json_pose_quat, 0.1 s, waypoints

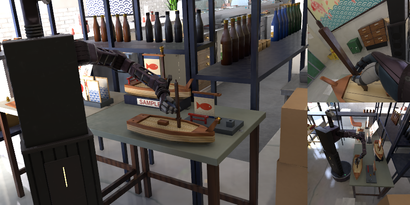R -91 -535 145, -79 -43 -43, -45 89 -7, 16, tips 13 25 105, 20 53 105, 5 53 105, -8 34 52, -18 33 47. Base. Camera -1334 80 629, 88 -36 -30, -40 -91 -8
{"arm": {"position": [-0.091, -0.535, 0.145], "rotation": [0.511, 0.177, -0.828, 0.150], "gripper": 0.016, "thumb": [0.013, 0.025, 0.105], "index": [0.020, 0.053, 0.105], "middle": [0.005, 0.053, 0.105], "ring": [-0.008, 0.034, 0.052], "little": [-0.018, 0.033, 0.047]}, "base": [0.000, 0.000, 0.000]}

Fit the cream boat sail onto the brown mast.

{"arm": {"position": [-0.091, -0.534, 0.145], "rotation": [0.511, 0.181, -0.827, 0.152], "gripper": 0.022, "thumb": [0.013, 0.020, 0.105], "index": [0.020, 0.058, 0.105], "middle": [0.005, 0.058, 0.105], "ring": [-0.008, 0.034, 0.054], "little": [-0.019, 0.034, 0.048]}}
